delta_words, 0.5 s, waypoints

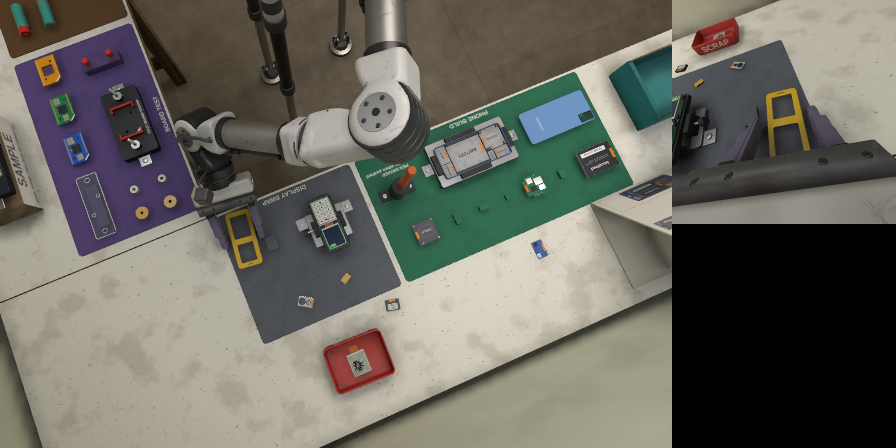R -175 870 95, 25 58 -78, -96 2 -29, 64. Base. Camera 1731, 1 99 14, 100 -1 0

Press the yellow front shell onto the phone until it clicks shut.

R down 1 close 38 B500500500
